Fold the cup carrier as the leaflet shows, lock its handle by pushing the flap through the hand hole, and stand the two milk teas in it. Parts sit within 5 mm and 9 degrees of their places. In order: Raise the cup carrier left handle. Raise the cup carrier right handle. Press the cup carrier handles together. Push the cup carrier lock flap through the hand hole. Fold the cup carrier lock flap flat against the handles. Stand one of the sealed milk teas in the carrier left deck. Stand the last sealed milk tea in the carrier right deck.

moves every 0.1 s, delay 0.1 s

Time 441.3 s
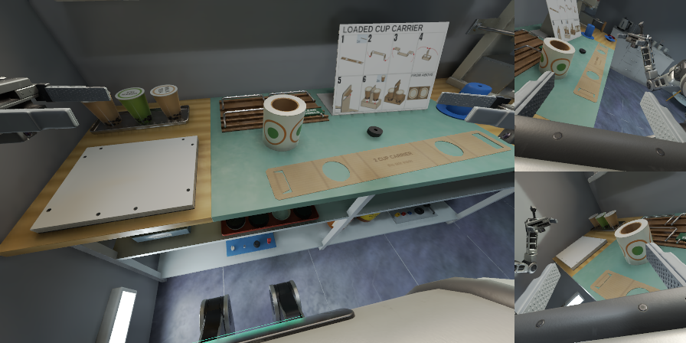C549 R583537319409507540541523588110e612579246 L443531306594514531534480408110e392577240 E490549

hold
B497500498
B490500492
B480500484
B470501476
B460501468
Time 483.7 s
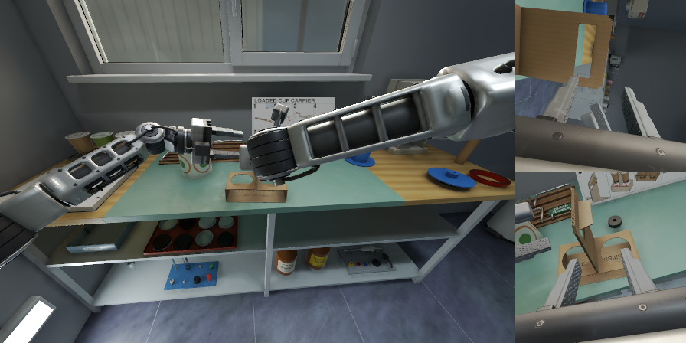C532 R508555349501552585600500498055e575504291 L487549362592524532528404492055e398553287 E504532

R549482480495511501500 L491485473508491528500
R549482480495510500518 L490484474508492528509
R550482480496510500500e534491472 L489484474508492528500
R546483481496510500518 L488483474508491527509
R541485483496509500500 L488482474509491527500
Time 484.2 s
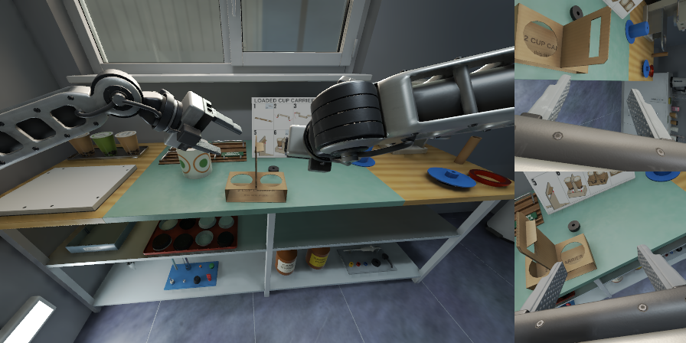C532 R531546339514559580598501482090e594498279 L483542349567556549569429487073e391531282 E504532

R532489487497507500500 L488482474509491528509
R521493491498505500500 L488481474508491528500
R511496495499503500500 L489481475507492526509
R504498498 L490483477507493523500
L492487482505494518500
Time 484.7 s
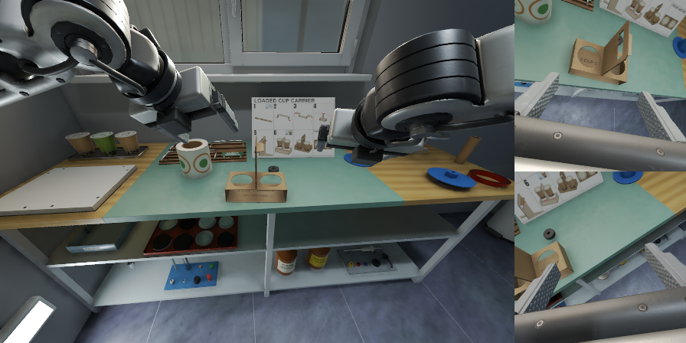C532 R549540332524563574595500469108e604498270 L476531334519570569598479495100e398514284 E504532

L495491488503496512500
L498495493501498507500
hold
L500500500500500501500
hold
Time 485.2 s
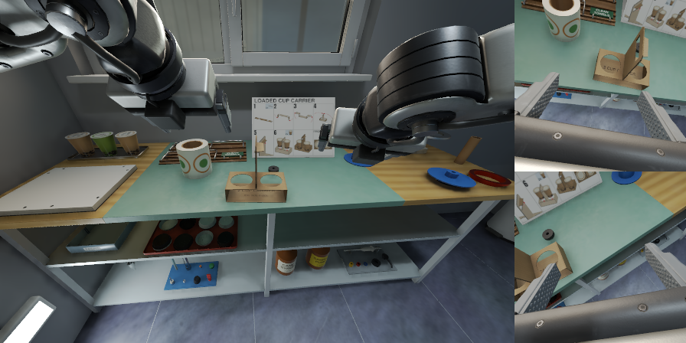C532 R549539332525563574595500469108e604498270 L473526327499568573600500501100e404506286 E504532

hold
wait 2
B500500505
B500500515
R500500500 B500500526
L499500500 B500500537
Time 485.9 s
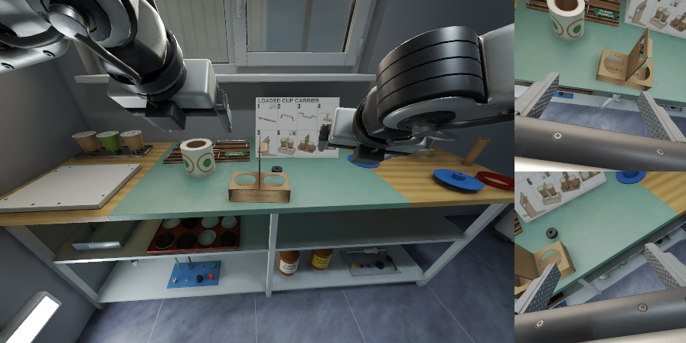C532 R549539332524563574595500469108e604498270 L473526328499568573600500501100e403506286 E504532

R499500500 B500500546
L499500499 B500500554
R499500501 B500500562
L499500500 B500500568
B500500573
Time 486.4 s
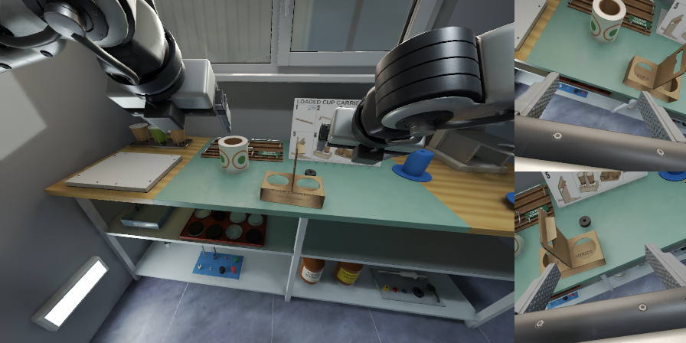C532 R549539332525563574595500469108e604498270 L473526327499568573600500501100e403506285 E504532

B500500576
B500500578
B500500579
B500500578
B500500575
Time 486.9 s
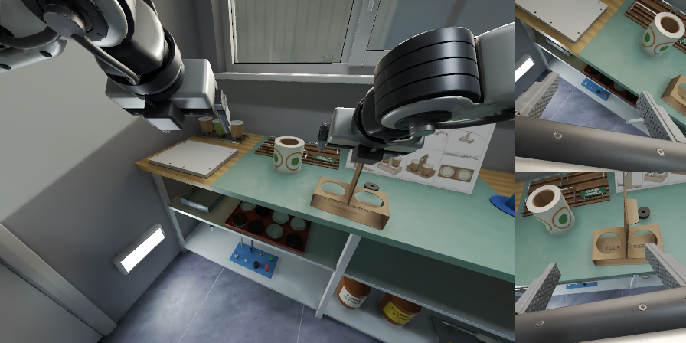C532 R549539332525563574595500469108e604498270 L473526327499568573600500501100e403506285 E504532

B500500571
B500500565
B500500558
B500500551
B500500542
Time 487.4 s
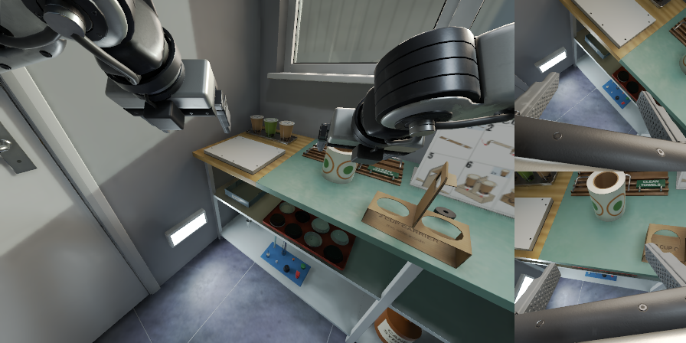C532 R549539332525563574595500469108e605498268 L473526327499568573600500501100e405506287 E504532

B500500532
R501500499 L501500500 B500500522
B500500511
L501500500 B503500505
R501500500 B509500507
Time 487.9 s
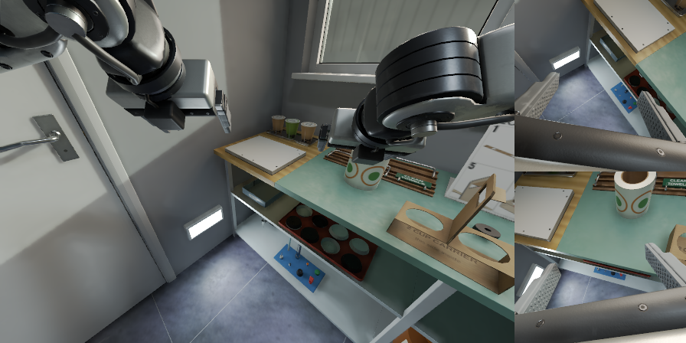C532 R549539332525563574595500469108e604498270 L473526327499568573600500501100e403506286 E504532

B518500516
B528501525
B537501533
R499501502 B545502540
B552502547
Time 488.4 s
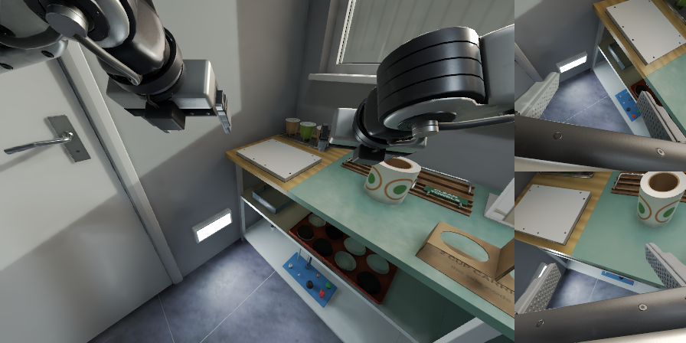C532 R549539332524562574595500469108e605498270 L473526327499568573600500501100e403506286 E504532

B557503552
L499501501 B562503556
R499500500 L499500500 B565503559
B567504561
B568504562
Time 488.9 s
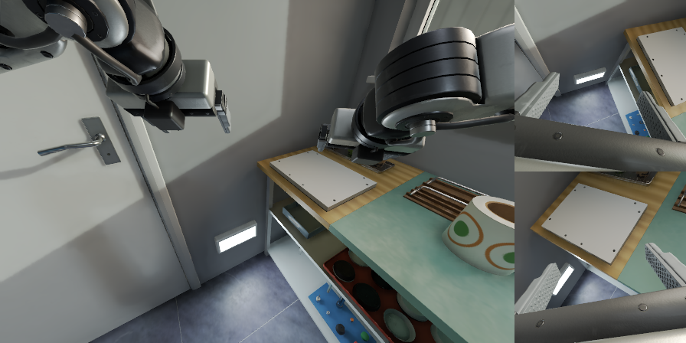C532 R549540332524563574595500469108e605498264 L473527327499568573600500501100e405506284 E504532

L499500500 B568504562
B567504560
B564504557
B560503554
B554502550
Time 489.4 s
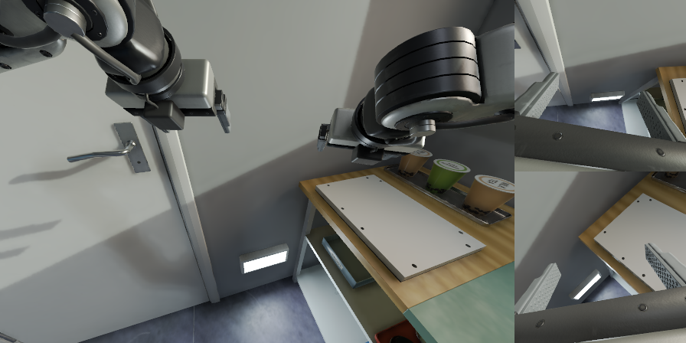C532 R549540332525563574595500469108e605498264 L473527327499568573600500501100e404506284 E504532

B548502544
B541502537
B533501529
R501499499 B524500522
L501499499 B514500514
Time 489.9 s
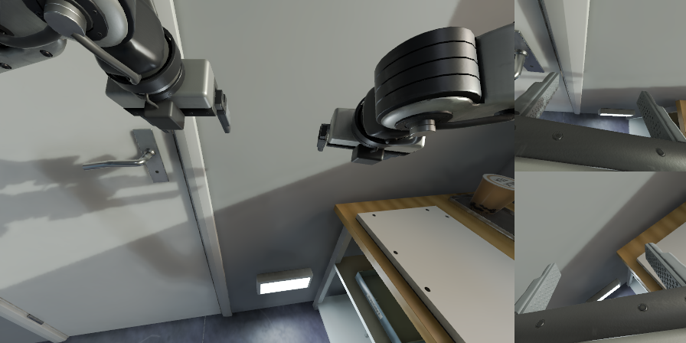C532 R549540332525563574595500469108e605498268 L473527327499568573600500501100e404506285 E504532

R501499498 L501499499 B505500505
hold
L501500499
hold
hold
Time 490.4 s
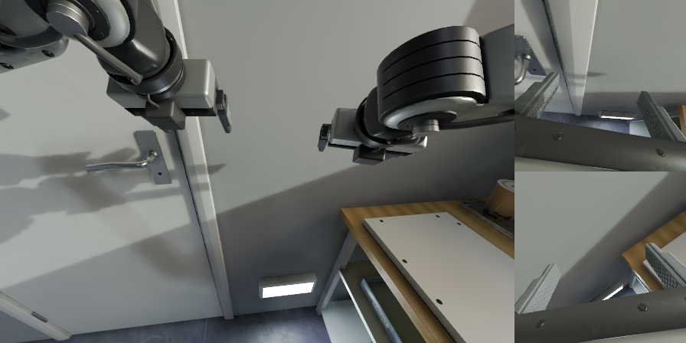C532 R549539332524563574595500469108e604498270 L473526328499568573600500501100e403506286 E504532

hold
E498500
E481500
E452500
E419500
E399500
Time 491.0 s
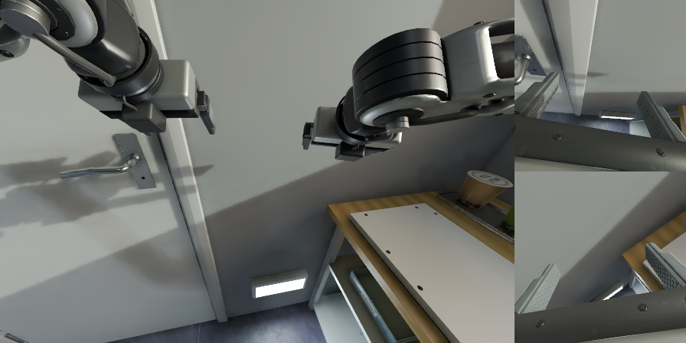C532 R537539336516563576598500480108e599498281 L462527324491568573599500512100e398506274 E497532

E397500
E417500
E449500
hold
hold
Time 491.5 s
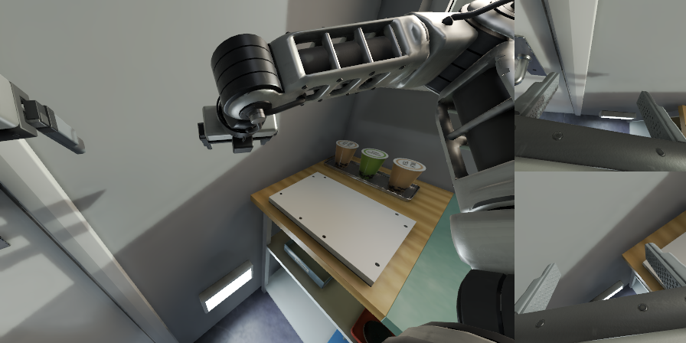C532 R487539341482563576597500524108e567498318 L425527297461568562584500554100e388506225 E472532

hold
hold
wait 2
R505501504500501500500
R512502509500502500500
R523504516500503500500
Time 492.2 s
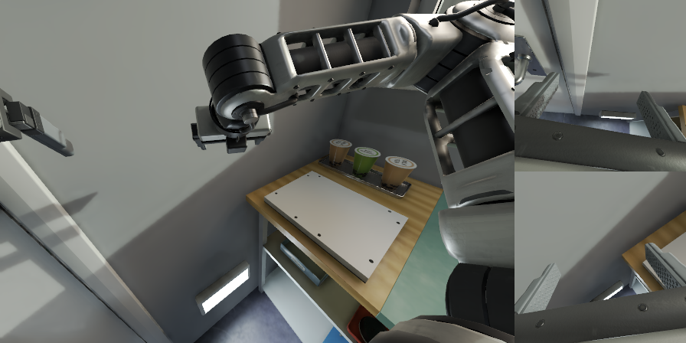C532 R485539341480563576597500525108e566498319 L423527296460568561583500555100e388506223 E471532

R533506523500504500500
R541508530500506500500
R546509533500507500500e540523491
R548509535500507500500e538524488
R548508535500507500500e536526487
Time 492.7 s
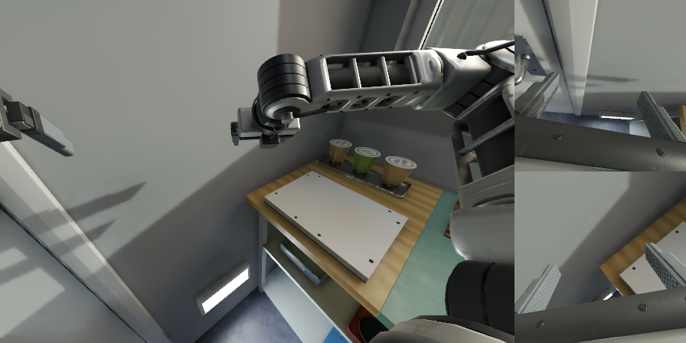C532 R501543353486563577598500517108e583508317 L423527296460568561583500555100e388506223 E471532

R549509535500507500500e531526486
R548509534500507500500e528524485
R548509534500507500500e524522485
R548509534501507500500
R548511532501506500500
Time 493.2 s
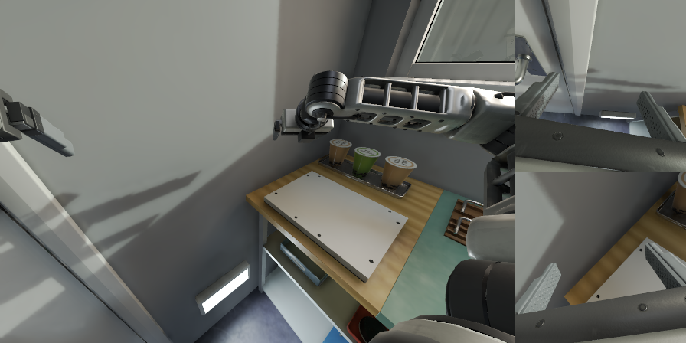C532 R530548375497563578600500503108e600522309 L423527296460568561583500555100e388506223 E471532

R547512531500505500500
R547511531500505499500
R547512530500505499500
R547512530500505500500
R547513530500504500500
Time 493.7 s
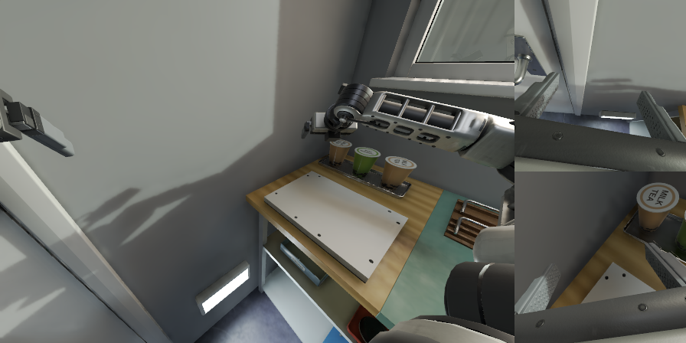C532 R556554392505563578600500494108e607531303 L423527296460568561583500555100e388506223 E471532

R546512530501504500500
R546512530501505500500
R543513530500504500500
R539514529500503500500
R531513526501503500500
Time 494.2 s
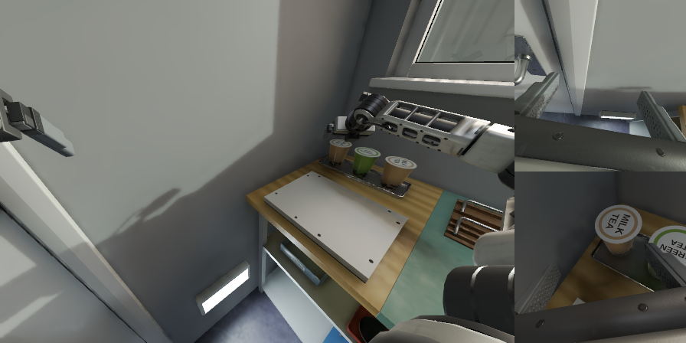C532 R581561409511563577599500486108e608533303 L423527296460568561583500555100e388506223 E471532

R520512523501502500500
R510509516
R503506510
R500503504
hold
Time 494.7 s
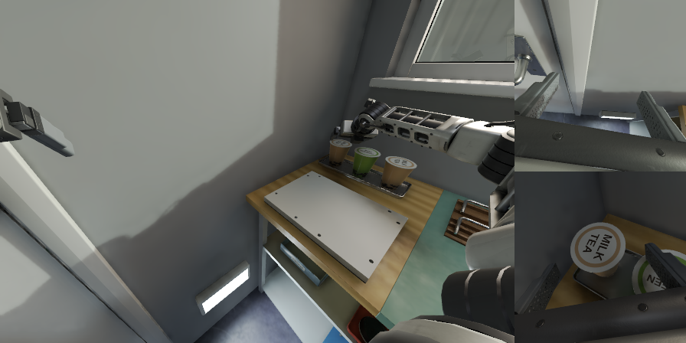C532 R591567420514562577598500483108e603531308 L423527296460568561583500555100e388506223 E471532

hold
R499507508500500500497
R499514516e485493515
R500517519500500500497e482495518
R502514519
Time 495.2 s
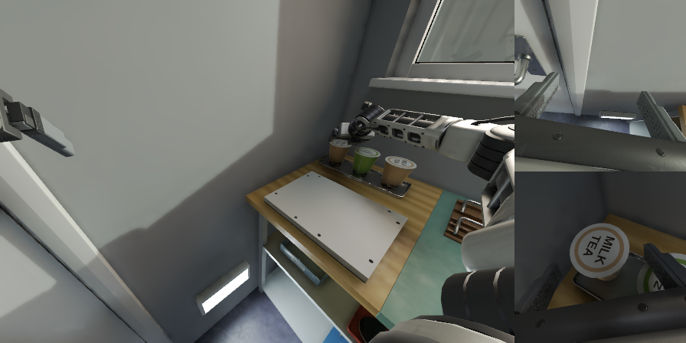C532 R591570423514562577598500483105e600530311 L423527296460568561583500555100e388506223 E471532

R503514516500500500497
R502511513
R501507508500500500497
R501503504
R500501502
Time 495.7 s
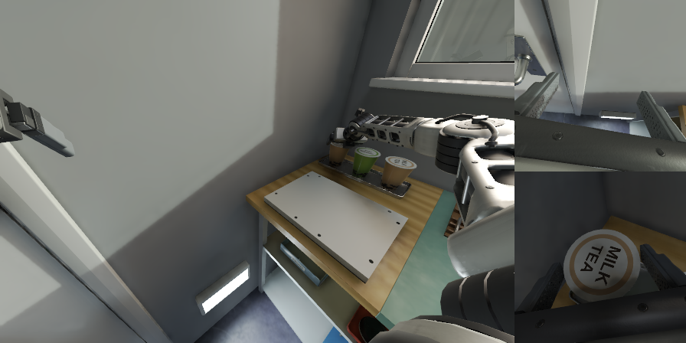C532 R592577431514562577598500483097e592531318 L423527296460568561583500555100e388506223 E471532

hold
hold
R501500500500500500497
hold
R500500500500500500497
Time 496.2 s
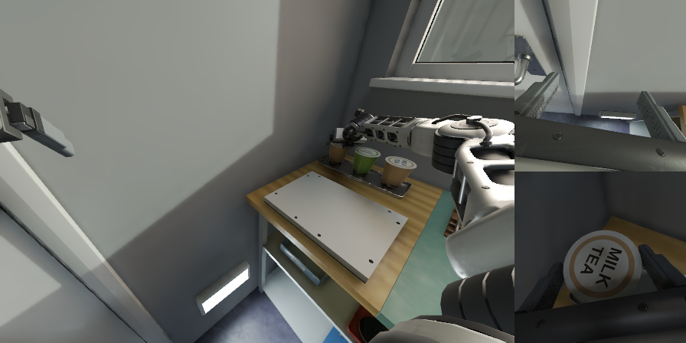C532 R592578432513562577598500483094e591531319 L423527296460568561583500555100e388506223 E471532

hold
R500500500500500500497
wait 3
R500496499
R499492498
R496482494500499500500
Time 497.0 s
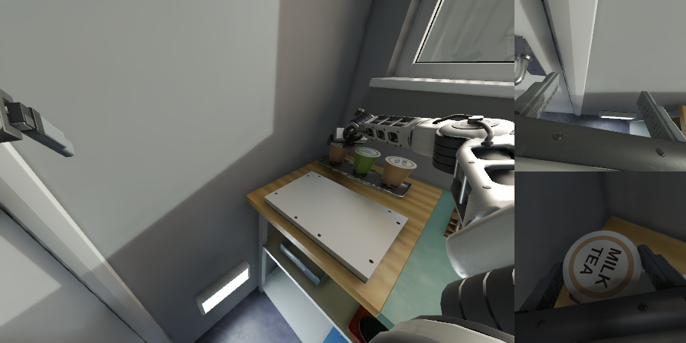C532 R592577431514563577598500483092e591531318 L423527296460568561583500555100e388506223 E471532

R492475487500496500500
R486467481501491500500
R479464476500487500500
R472462473500482500500
R467463472500478500500
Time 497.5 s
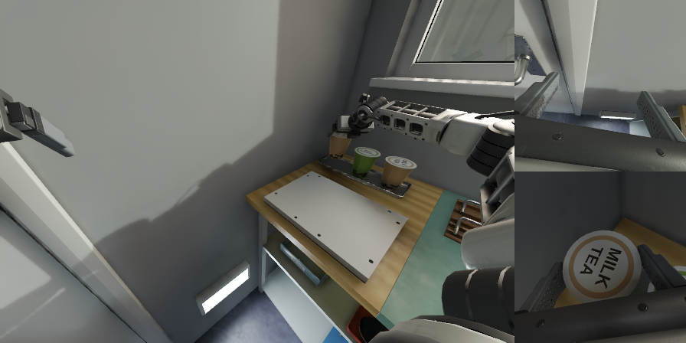C532 R586564424505563578600500494092e600529311 L423527296460568561583500555100e388506223 E471532

R466463471500477500500
R465462471501477500500
R465462471501476500500
R465462470500476500500
R464464469500476500500
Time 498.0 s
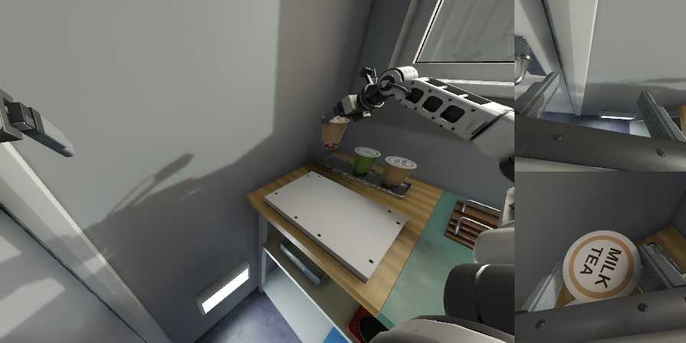C532 R567543406470563572592499539092e607531303 L423527296460568561583500555100e388506223 E471532

R462466468500476500500
R460470467501476501500
R458474466501475501500
R456477466500475500500e495488503
R455478465500475500500
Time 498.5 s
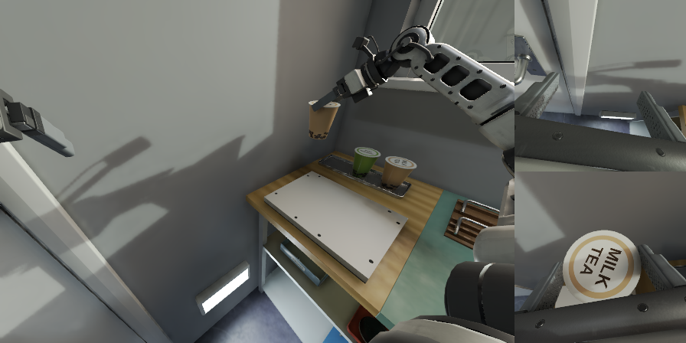C532 R549529390444563554569500572092e607529303 L423527296460568561583500555100e388506223 E471532

R456478464500475500500
R457481465500476500500
R461483469500478500500
R468485473500481500500
R478489480500487501500
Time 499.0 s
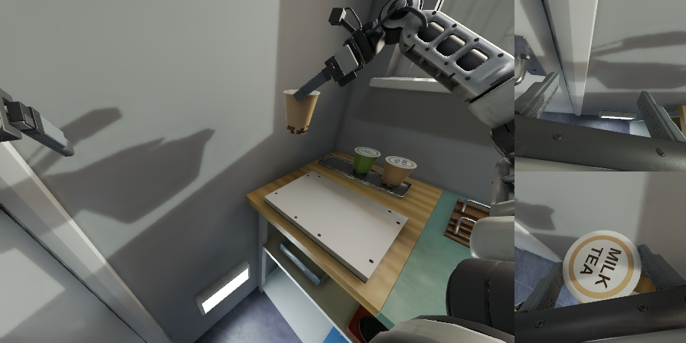C532 R525517370426563522528499596092e602521308 L423527296460568561583500555100e388506223 E471532

R486493488500492501500
R494496494
hold
hold
hold
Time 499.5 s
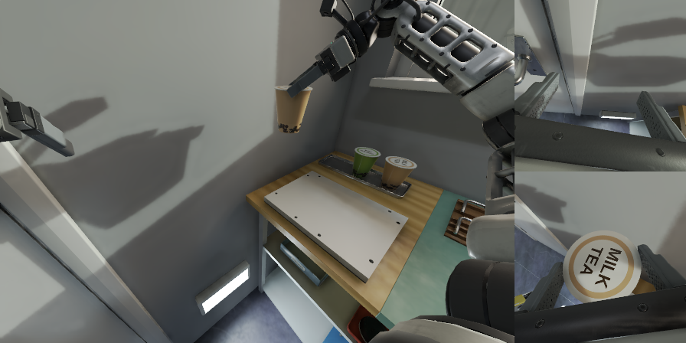C532 R519515365424563514518500598092e599519309 L423527296460568561583500555100e388506223 E471532

R500499500
B498500495
B496500487
B494500477
B492500468
L501500500 B490500459
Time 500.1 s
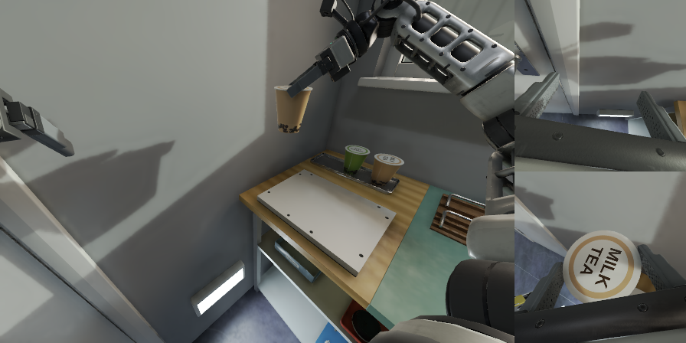C532 R519515365424563514518500598092e598519311 L423527296460568561583500555100e387506222 E471532

R502498499 B488501451
B486501444
L500499500 B484501438
B483501432
L501500500 B481501427
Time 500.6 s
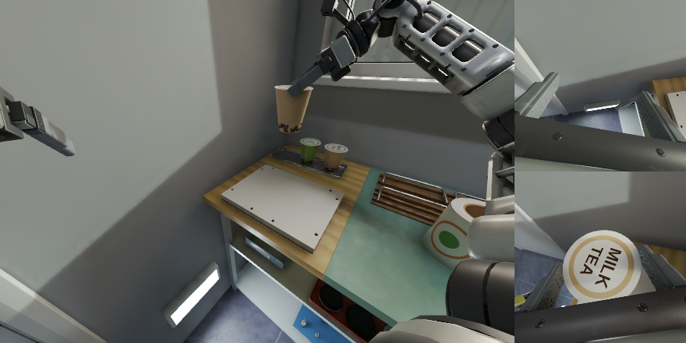C532 R520515365424563514518500598092e599519309 L424527296460568561583500555100e388506223 E471532

R501499499 B481501423
R501499499 B480502421
B480502419
B480502419
B480501420
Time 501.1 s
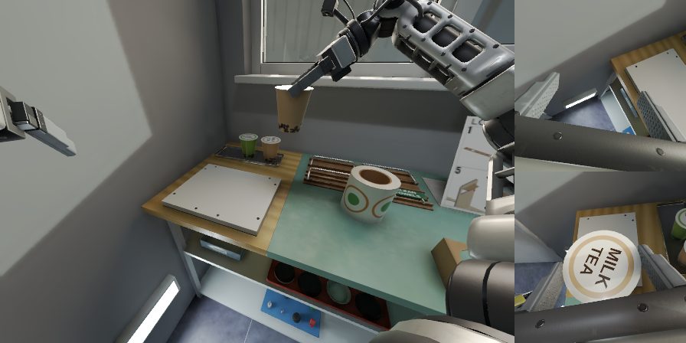C532 R520515365424563514518500598092e596519313 L424527296460568561583500555100e387506220 E471532

B480501422
B481501425
B482501429
B483501434
B485501440
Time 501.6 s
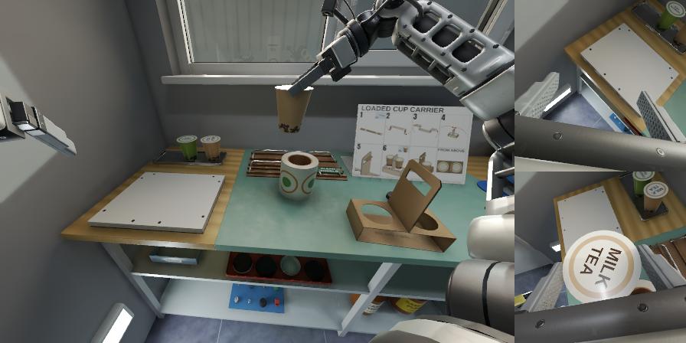C532 R520515365424563514518500598092e599519309 L424527296460568561583500555100e388506223 E471532

B487501447
R499499500 B489501455
R499499500 L499500499 B491500463
B493500472
R499499500 B495500481
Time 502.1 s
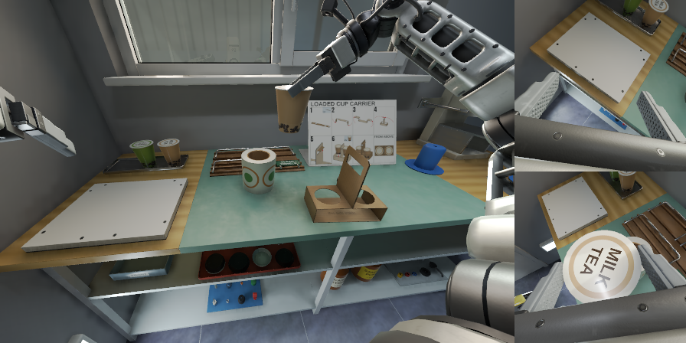C532 R520515365424563514518500598092e599519309 L424527296459568561583500555100e388506223 E471532

R498499500 L499500500 B497500490
R498499500 L499500499 B501500494
B505500487
B509500473
R502499500 L501500501 B512500459
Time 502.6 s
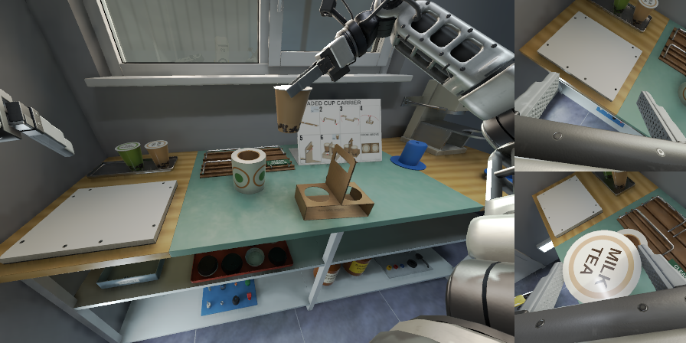C532 R519515365424563514518500598092e598519310 L423527296460568561583500555100e388506221 E471532

B516499447
L500500501 B519499438
R501500500 B521499431
B522498427
R501499500 L501500500 B522498426
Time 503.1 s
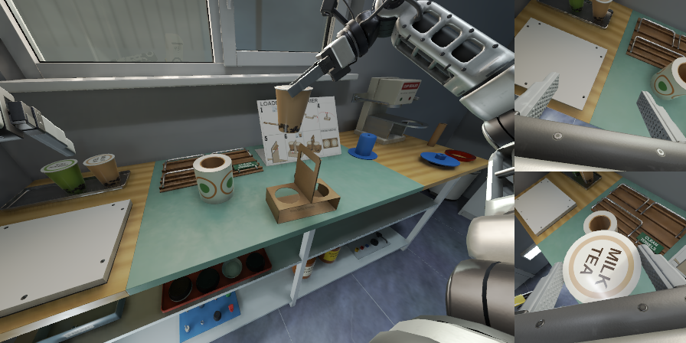C532 R520515365424563514518500598092e599519309 L424527296460568561583500555100e388506223 E471532

B522498428
B521499432
B519499439
B515499448
L500499499 B512499459
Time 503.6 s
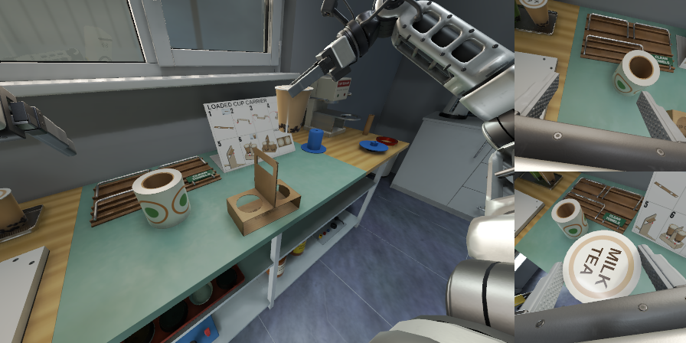C532 R520515365424563514518500598092e599519309 L424527296460568561583500555100e388506223 E471532

R499498499 L500499498 B508500472
B504500486
R498498499 L498500498
hold
hold
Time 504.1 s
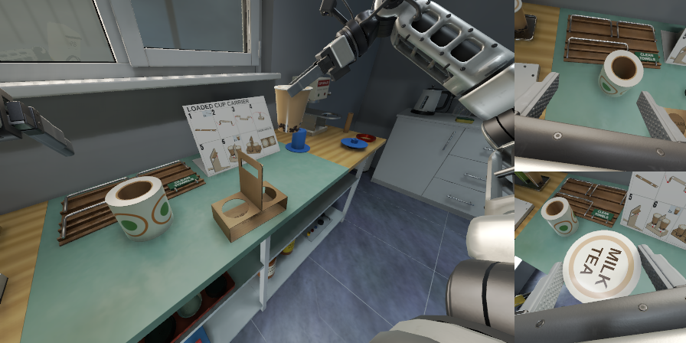C532 R519515365424563514518500598092e599519309 L423527296460568561583500555100e388506223 E471532

hold
hold
E511500
E536500
E569500
E595500
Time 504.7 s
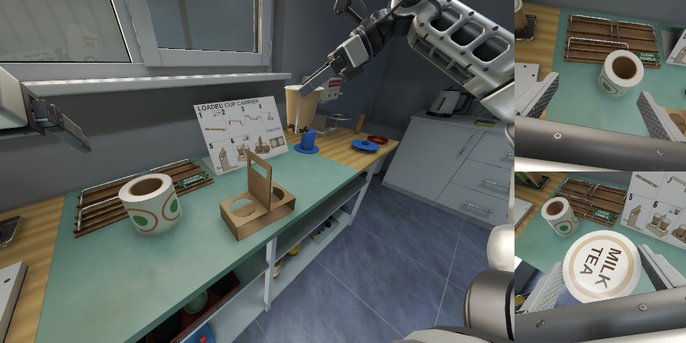C532 R526515365424563518522500597092e603519305 L427527300463568563586500551100e387506228 E474532

E604500
E591500
E560500
hold
hold
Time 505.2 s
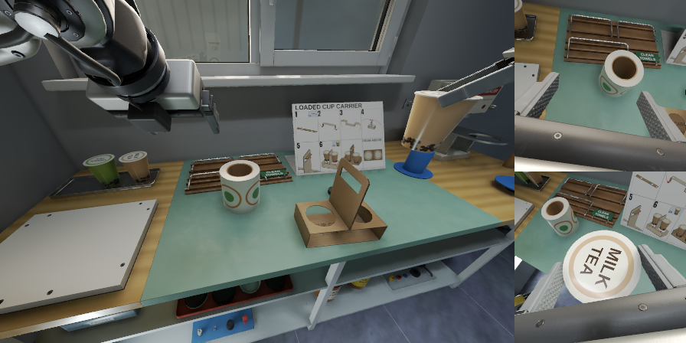C532 R588515337442563551566500575092e627519248 L470527327497568573600500504100e401506282 E502532

hold
hold
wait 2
L495502504500499500500
L488504509500498500500
L478508516501497500500
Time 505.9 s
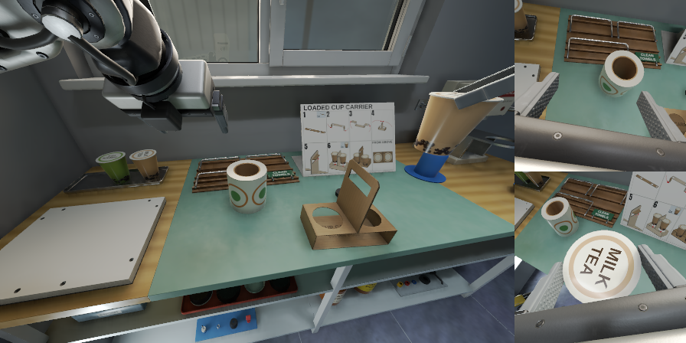C532 R590515335443563553567500574092e628519245 L472527327498568573600500502100e402506284 E503532

L469511522501495500500
L461514529501494500500
L456516533502493500500
L454518534502493501500
L454517534502493501500
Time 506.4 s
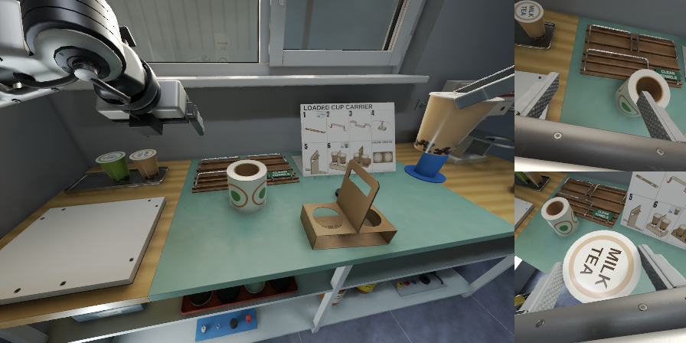C532 R590515335443563553567500574092e628519245 L454533341491567574599500512100e392516279 E503532

L455517533502493500500e486513487
L456519533501493500500
L456520532501494500500
L457522532501495500500
L458522531502495500500
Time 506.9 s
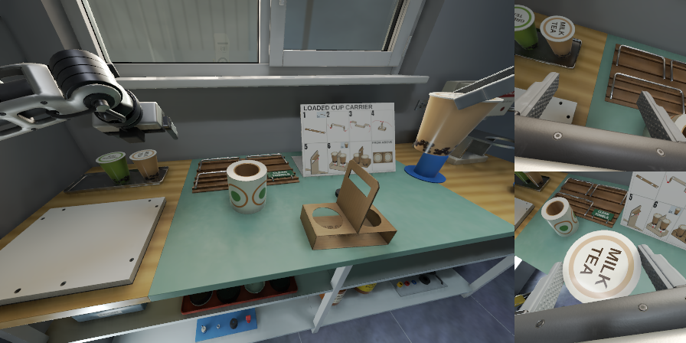C532 R590515335443563553567500574092e628519245 L431543357482565574597500524100e385524273 E503532

L460523531502496500500
L460523531501496501500
L460523531501496501500
L462523531501496500500e504506506
L465523529501496500500e507504510
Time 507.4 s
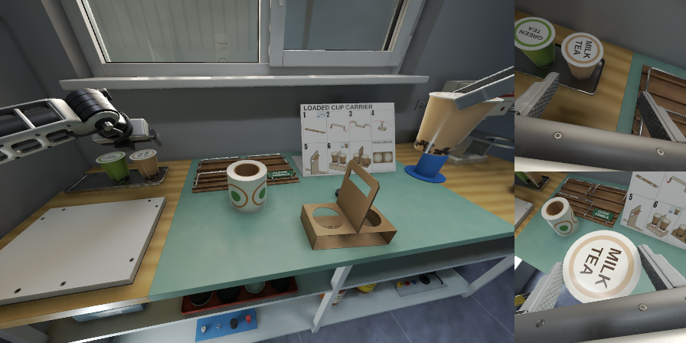C532 R590515335443563553568500574092e628519245 L408555374475564573595501532100e384531273 E503532

L473519526501497500500
L481516522
L490511516501499499500
L496507510
hold
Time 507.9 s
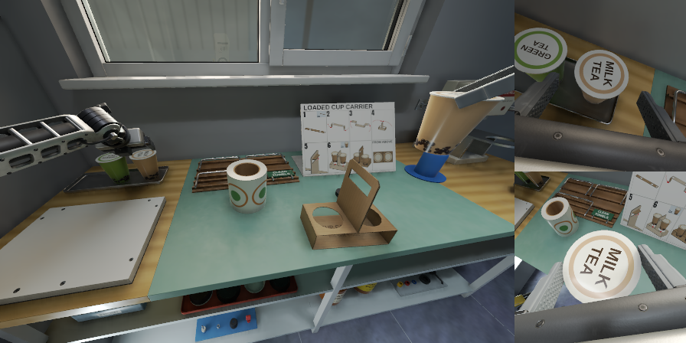C532 R590515335443563553568500574092e628519245 L392566388471563572593501537100e388533279 E503532

L500500501
hold
hold
L499506507
L497513515
L495518519
